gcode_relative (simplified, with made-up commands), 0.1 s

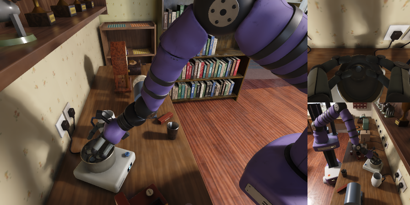R 499 507 128, 28 76 -59, 94 -34 0, 31, tips 18 -24 131, 18 23 131, -18 24 130, -18 -23 130. Camera 55 498 575, 72 -40 -56, -49 -87 -1

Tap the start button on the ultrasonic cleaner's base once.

G4 P0
